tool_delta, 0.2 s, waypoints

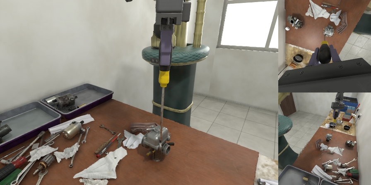R 57 85 385, -2 100 1, 9 -1 100, 33. Camera 437, -1 41 91, 100 3 0

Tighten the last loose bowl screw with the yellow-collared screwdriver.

R499498500500501401490
